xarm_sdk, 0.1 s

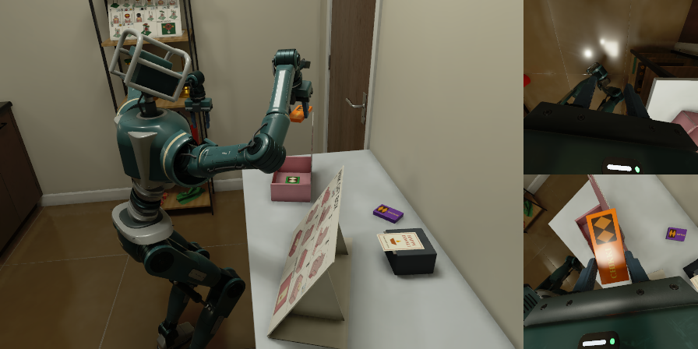R 395 -323 359, 36 21 -91, 50 -87 -1, 49. L 333 259 157, 0 0 -100, 72 -70 0, 50. Base. Camera -411 -1260 826, 50 72 -49, 80 -59 -5
right.set_servo_cartesian([395.1, -322.9, 358.5, -179.6, -24.6, 29.7])
right.set_gripper_position(381)
left.set_servo_cartesian([333.0, 259.2, 157.2, -179.8, 0.0, 45.8])
left.set_gripper_position(386)
base.move(0.0, 0.0, 0.0)

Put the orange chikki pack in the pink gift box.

right.set_servo_cartesian([394.7, -323.8, 358.6, -179.6, -24.7, 29.7])
right.set_gripper_position(364)
left.set_servo_cartesian([332.6, 258.6, 157.6, -179.7, -0.1, 45.8])
base.move(7.9, 13.5, 0.0)
